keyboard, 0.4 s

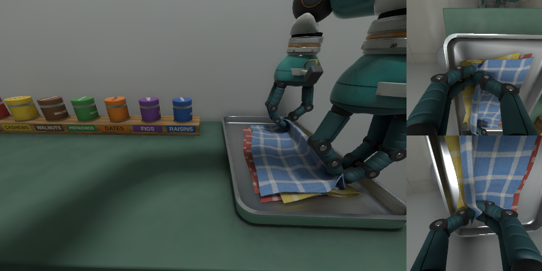R 201 146 363, 0 100 0, -100 0 8, 0, tips 0 -6 142, 12 7 144, -12 7 144. L 197 145 181, 0 100 1, -100 0 8, 0, tips 0 6 142, 12 -6 144, -12 -5 144. Base. Head -3 27. Camera 185, 0 45 89, 100 0 0

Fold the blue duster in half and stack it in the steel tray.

R> z36 thumb 0 -39 14 index 0 35 10 middle 0 34 10 L> z35 thumb 0 39 14 index 0 -34 10 middle 0 -34 10
